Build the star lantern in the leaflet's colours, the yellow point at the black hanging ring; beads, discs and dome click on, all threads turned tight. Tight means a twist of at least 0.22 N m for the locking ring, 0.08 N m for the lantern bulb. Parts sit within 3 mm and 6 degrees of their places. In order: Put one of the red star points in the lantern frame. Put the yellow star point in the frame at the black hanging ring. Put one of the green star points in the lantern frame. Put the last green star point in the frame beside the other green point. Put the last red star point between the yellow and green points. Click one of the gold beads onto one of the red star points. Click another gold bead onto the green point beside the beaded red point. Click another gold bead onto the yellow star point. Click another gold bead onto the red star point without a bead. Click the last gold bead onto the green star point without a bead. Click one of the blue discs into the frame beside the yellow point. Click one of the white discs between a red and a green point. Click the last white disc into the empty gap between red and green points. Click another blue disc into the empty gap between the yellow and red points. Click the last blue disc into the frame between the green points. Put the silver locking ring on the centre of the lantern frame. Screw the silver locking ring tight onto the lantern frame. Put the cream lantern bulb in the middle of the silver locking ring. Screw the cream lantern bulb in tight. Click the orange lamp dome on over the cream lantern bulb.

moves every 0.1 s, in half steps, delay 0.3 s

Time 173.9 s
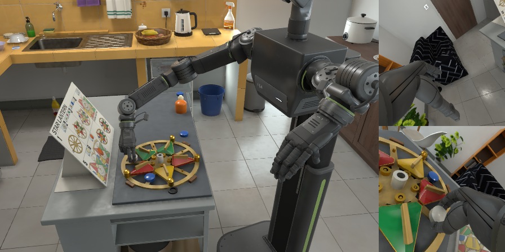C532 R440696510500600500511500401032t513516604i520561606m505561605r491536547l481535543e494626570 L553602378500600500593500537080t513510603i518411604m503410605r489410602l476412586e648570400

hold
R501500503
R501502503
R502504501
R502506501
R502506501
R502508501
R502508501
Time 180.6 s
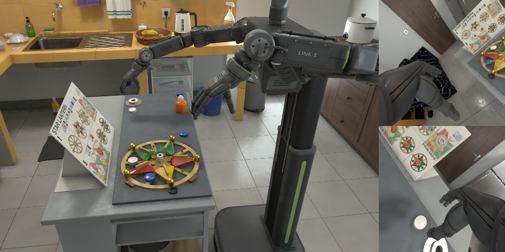C532 R422676622500600499411499455062t513502604i520577605m505576605r492534555l482533550e512612648 L515602432500600500599500511080t513510603i518411604m503410605r489410602l476412586e612570428

hold
hold
hold
hold
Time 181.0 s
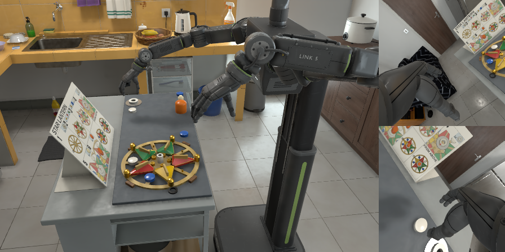C532 R422676621500600500411500455062t513502604i520577605m505576605r492534555l482533550e512613648 L515602431500600500599500511080t513510603i518411604m503410605r489410602l476412586e612570428

hold
hold
hold
R502518504
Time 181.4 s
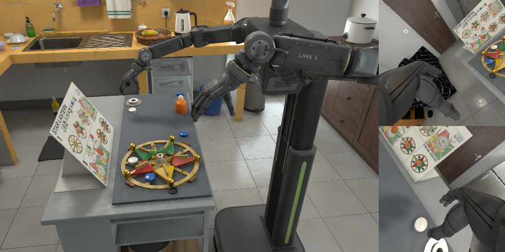C532 R422676621500600500411500455062t513502604i520577605m505576605r492534555l482533550e512613648 L515602431500600500599500511080t513510603i518411604m503410605r489410602l476412586e612570428

R501540503
R499574504
R499598504500502500500
R500600507
